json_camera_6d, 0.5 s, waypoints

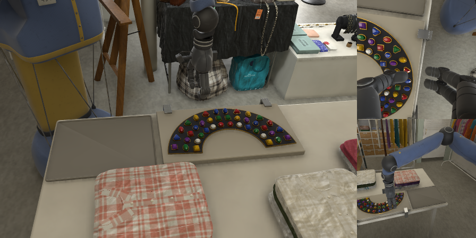R 70 -96 1076, -3 75 66, -20 -66 73, 35, tips 0 -30 158, 15 28 160, -15 28 160. Base. Camera 725, 3 -75 -66
{"arm": {"position": [0.070, -0.096, 1.076], "rotation": [-0.979, 0.109, -0.172, -0.201, -0.656, 0.728], "gripper": 0.035, "thumb": [0.000, -0.030, 0.158], "index": [0.015, 0.028, 0.160], "middle": [-0.015, 0.028, 0.160]}, "base": [0.000, 0.000, 0.000]}

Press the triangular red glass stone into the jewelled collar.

{"arm": {"position": [0.053, -0.120, 1.071], "rotation": [-0.992, -0.103, 0.067, 0.119, -0.654, 0.747], "gripper": 0.035, "thumb": [0.000, -0.030, 0.158], "index": [0.015, 0.028, 0.160], "middle": [-0.015, 0.028, 0.160]}, "base": [0.000, 0.000, 0.000]}
